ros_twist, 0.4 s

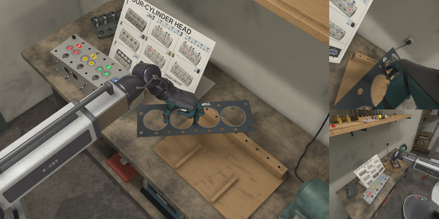R 698 69 174, -7 -22 -97, 94 -34 1, 93, tips 16 -14 121, 22 109 117, 4 84 124, -8 27 71, -18 29 63. Base. Camera 266 -555 1274, 29 51 -81, 87 -50 0

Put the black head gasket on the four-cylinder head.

twist: {linear: {x: -0.055, y: 0.096, z: 0.054}, angular: {x: 0.00, y: 0.01, z: 0.68}}
gripper: {position: 0.081}
thumb: {thumb_x: 0.000, thumb_y: 0.000, thumb_z: 0.000}
index: {index_x: 0.000, index_y: 0.000, index_z: 0.000}
middle: {middle_x: 0.000, middle_y: 0.000, middle_z: 0.000}
ring: {ring_x: 0.000, ring_y: 0.000, ring_z: 0.000}
little: {little_x: 0.000, little_y: 0.000, little_z: 0.000}
cmd_vel: {linear: {x: 0.000, y: 0.000}, angular: {z: 0.000}}
